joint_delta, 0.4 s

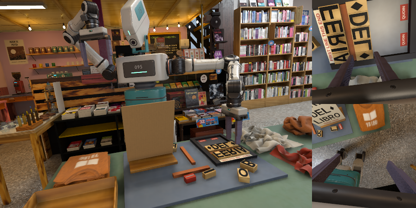R joints 155 34 -114 99 -37 100 -122, 338 -156 483, 0 0 -100, 0 -100 0, 128. L joints 90 93 -111 107 84 -70 -53, 327 501 65, 0 0 -100, -92 -39 0, 56. Torso joints 393. Base. Camera 1127 297 423, -96 -20 -20, -19 98 -8

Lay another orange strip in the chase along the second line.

L509397539490519455593469 B500500500
